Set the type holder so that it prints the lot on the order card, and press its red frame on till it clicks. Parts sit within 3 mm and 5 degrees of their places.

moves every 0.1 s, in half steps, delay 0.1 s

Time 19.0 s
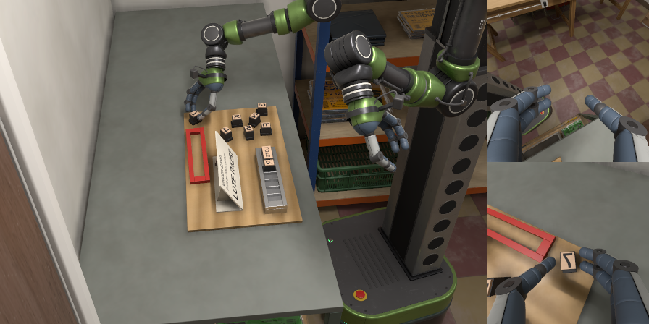C543 R457768600453580464440501580035t500473645i512525646m488525646e554693634 L574700470558578477458505410050t500534645i512467647m488468647e618699527

Rt500505500i500496500m500496500
Rt500505500i500496500m500496500
Rt500505500i500496500m500496500
Rt500505500i500496500m500496500
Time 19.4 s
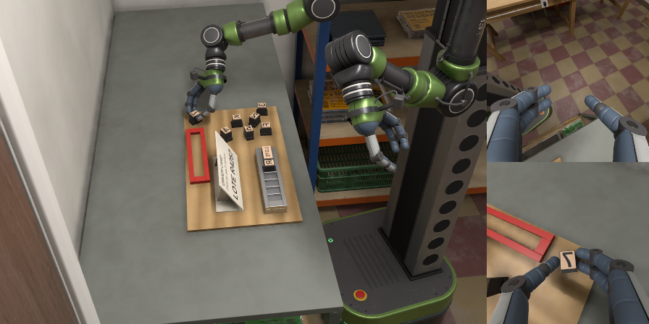C543 R457770601453581465440500580023t500480646i512520646m488520646e553693634 L574700470558578477458505410050t500534645i512467647m488468647e618699527

Rt500500499i500499500m500501500
Rt500508497i500495498m500495498
Rt500516493i500489496m500488496
Rt500521491i500484494m500483494
R503488500
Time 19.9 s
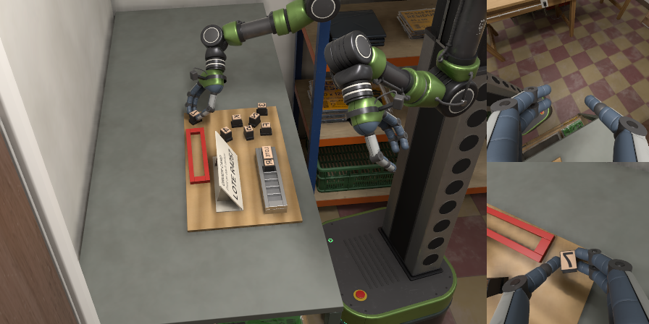C543 R457770601453581465440500580019t500483645i512519646m488519646e553693633 L574700470558578477458505410050t500534645i512467647m488468647e618699527

R503472500t500518492i500484494
R511448489501504501500
R525428466501506501500
R542414440501510504500
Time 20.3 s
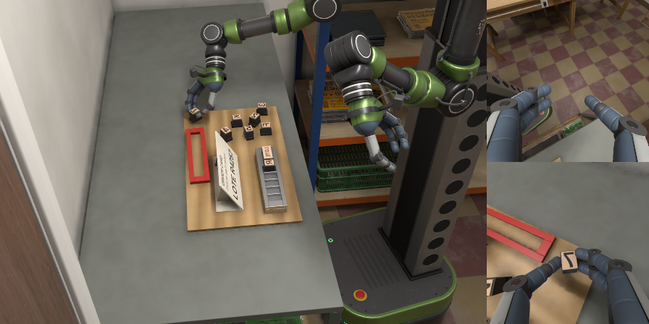C543 R457767600453581465441500581018t500484644i512519646m488519646e555694633 L574700470558578477458505410050t500534645i512467647m488468647e618699527

R555406419501514504500
R565408406501516507500
R572416396501518507500
R576430389501520507500
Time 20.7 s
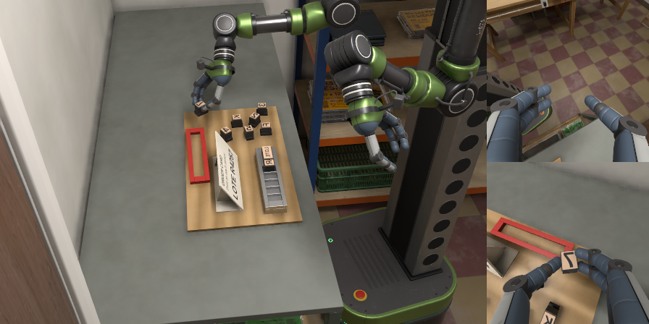C543 R465753589449581470447498584018t500484644i512519646m488519646e569698631 L574700470558578477458505410050t500534645i512467647m488468647e618699527

R579444384501522507500
R583458379501522507500
R584470378501522507500
R586482377501522507500
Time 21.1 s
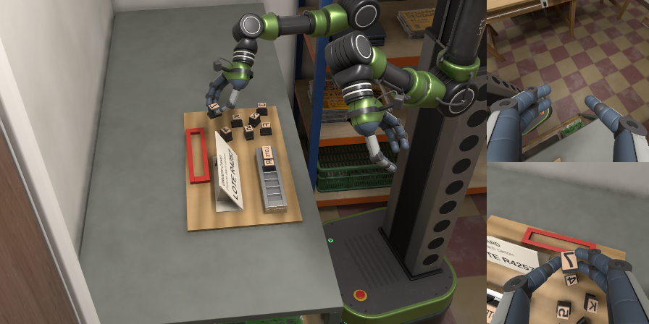C543 R476743571443579478457494590018t500484644i512519646m488519646e581699631 L574700470558578477458505410050t500534645i512467647m488468647e618699527

R586490374501522507500
R586496374501522507500
R586502374501522507500
R586506374501522507500
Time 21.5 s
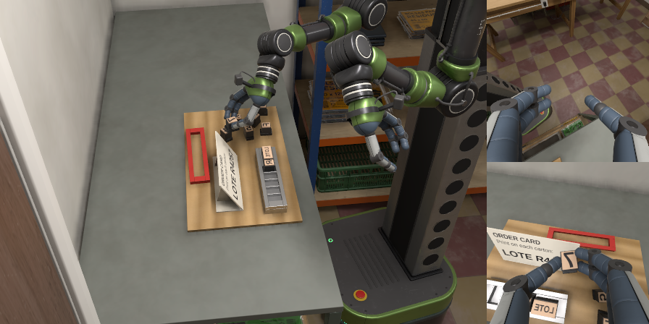C543 R489741551438577487469491595018t500484644i512519646m488519646e585699631 L574700470558578477458505410050t500534645i512467647m488468647e618699527

R586510374503522506500
R586518374503520506500
R584526375503520506500
R580536382501518504500
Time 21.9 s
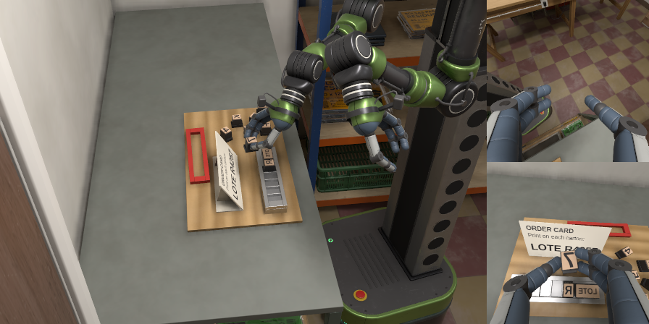C543 R503743531434575497482487597018t500484644i512519646m488519646e582699623 L574700470558578477457505410050t500534645i512467647m488468647e618699527

R574544391501516504500
R563548411501512501500 L501498501
R548548435501508501500
R531538460500506500500t500517493i500483493m500483493
